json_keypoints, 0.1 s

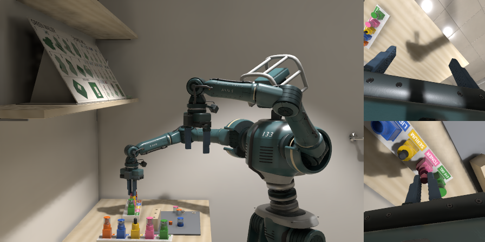R 451 -562 978, -1 -1 -100, -58 81 0, 14. L 488 129 1289, 0 0 -100, 0 100 0, 110. Base. Camera 1217 1366 1485, -48 -88 -7, -88 48 0
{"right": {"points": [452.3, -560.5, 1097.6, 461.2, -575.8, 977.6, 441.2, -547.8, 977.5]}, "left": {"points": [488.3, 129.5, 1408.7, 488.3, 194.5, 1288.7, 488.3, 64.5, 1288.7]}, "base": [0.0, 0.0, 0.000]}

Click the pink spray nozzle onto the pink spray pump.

{"right": {"points": [452.2, -560.4, 1093.6, 457.1, -569.9, 973.6, 445.4, -553.6, 973.5]}, "left": {"points": [488.3, 129.6, 1408.7, 488.4, 194.6, 1288.7, 488.3, 64.6, 1288.7]}, "base": [-0.1, 0.1, 0.000]}
